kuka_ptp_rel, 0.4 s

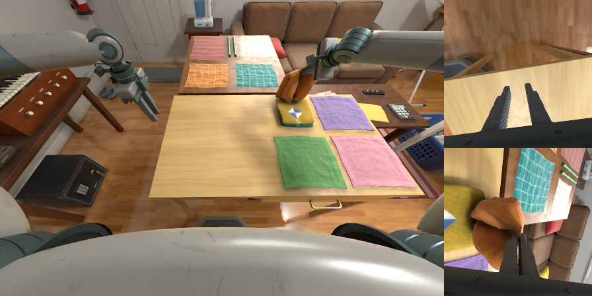R joints 108 54 -118 100 57 -47 153, 789 -381 954, 72 -1 -70, 70 0 72, 4. L joints 104 54 -108 109 100 -74 -37, 571 280 894, 0 -14 -99, 100 0 0, 30. Torso joints 629. Base. Head 0 57. Camera 125 0 1340, 54 0 -84, 0 -100 0

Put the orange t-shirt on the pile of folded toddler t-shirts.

R: PTP_REL {A1 -9.30, A2 4.76, A3 7.37, A4 6.97, A5 -14.58, A6 -2.65, A7 7.47}
R: GRIP(0.0)
L: PTP_REL {A1 -0.07, A2 -0.02, A3 -0.03, A4 -0.03, A5 -0.05, A6 0.06, A7 0.00}
